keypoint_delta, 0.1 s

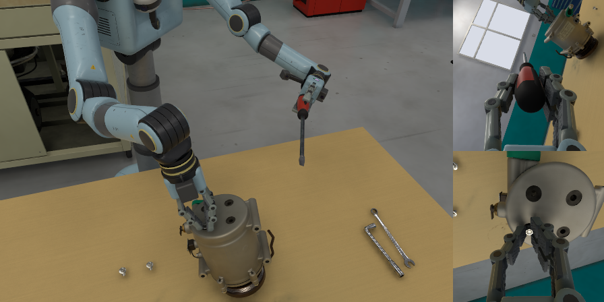R -39 597 469, 26 96 -9, 95 -24 22, 7. L 217 571 853, -36 -14 -92, -27 96 -4, 30. Camera 824, 1 65 76, 100 -1 0

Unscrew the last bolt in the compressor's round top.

R501499500509496489489503509 L500500500507471502492526499
